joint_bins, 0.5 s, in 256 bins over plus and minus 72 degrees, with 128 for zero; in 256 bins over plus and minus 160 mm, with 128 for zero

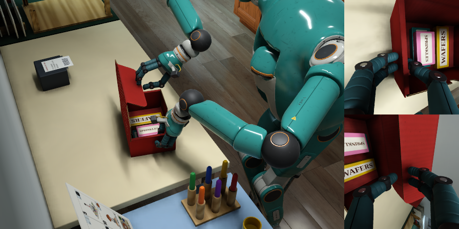R joints 104 42 -86 117 -144 88 -75, 551 -25 201, 81 0 -59, 59 -1 81, 19, tips 0 -16 145, 12 19 146, -12 20 146. L joints 73 59 -63 109 -115 61 -26, 526 112 68, 33 -32 -89, -12 -95 30, 10, tips 0 13 146, 12 -14 146, -12 -14 146. Torso joints 451. Base. Camera 718 1046 1039, -18 -72 -67, -97 24 1

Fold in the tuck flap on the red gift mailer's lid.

140 133 145 116 175 128 105 99 128 119 129 128 137 129 128 139 128 133 132 132 130 138 132 122 53 128 136 128 128 123 128 128 123 128 128 128 128 128
